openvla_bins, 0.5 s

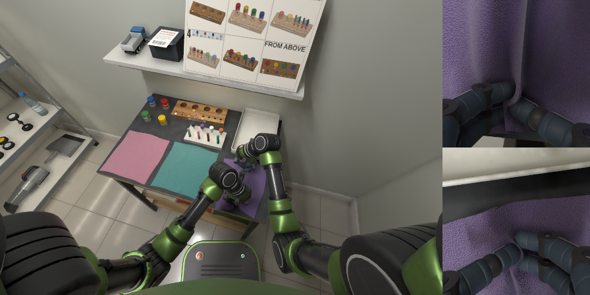R 111 93 859, 6 56 83, 95 23 -23, 0, tips 0 -5 140, 12 8 144, -12 7 143. L 58 225 774, -7 52 85, 95 31 -11, 0, tips 0 3 139, 12 -10 144, -12 -9 143. Base. Head 0 57. Camera 787, 0 -54 -84

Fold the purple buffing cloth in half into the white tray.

128 124 123 130 127 129 0 128 130 127 128 126 128 128 127 128 128 124 123 128 128 128 0 128 127 128 128 130 127 128 130 128 128 128 128 128 128
